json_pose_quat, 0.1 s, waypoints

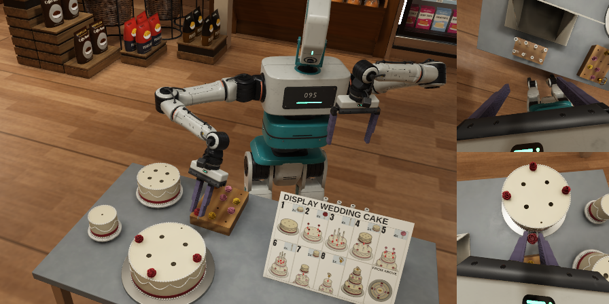R 461 -446 957, 31 -28 -91, -68 -74 0, 27. L 362 87 1167, 0 0 -100, 0 -100 0, 128. Base. Camera 1524 -502 1979, -80 12 -59, 11 99 4
{"right": {"position": [0.461, -0.446, 0.957], "rotation": [0.075, 0.911, -0.355, 0.197], "gripper": 0.027}, "left": {"position": [0.362, 0.087, 1.167], "rotation": [0.001, 1.000, 0.000, 0.000], "gripper": 0.128}, "base": [0.000, 0.000, 0.000]}

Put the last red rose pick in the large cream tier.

{"right": {"position": [0.488, -0.496, 0.965], "rotation": [0.078, 0.909, -0.357, 0.199], "gripper": 0.022}, "left": {"position": [0.363, 0.086, 1.168]}, "base": [0.001, 0.000, 0.000]}
